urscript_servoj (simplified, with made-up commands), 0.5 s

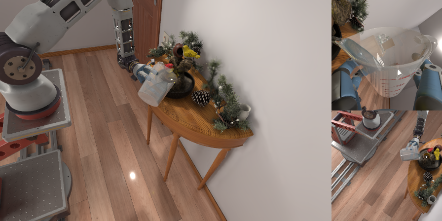R joints -22 57 120 98 -94 20, 743 -82 120, 23 -97 7, -39 -2 92, 114, tips 18 -66 147, 18 64 147, -18 62 148, -18 -60 148. Torso joints 409. Camera 466 -637 644, 36 57 -74, 90 -42 11
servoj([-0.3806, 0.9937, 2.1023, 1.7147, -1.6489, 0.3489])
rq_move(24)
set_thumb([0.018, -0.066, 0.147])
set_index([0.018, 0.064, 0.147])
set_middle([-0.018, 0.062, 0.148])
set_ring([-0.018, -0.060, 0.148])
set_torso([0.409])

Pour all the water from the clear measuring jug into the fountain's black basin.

servoj([-0.3800, 1.0018, 2.0952, 1.7097, -1.6731, 0.3026])
rq_move(54)
set_thumb([0.018, -0.049, 0.150])
set_index([0.018, 0.035, 0.150])
set_middle([-0.018, 0.037, 0.150])
set_ring([-0.018, -0.038, 0.150])
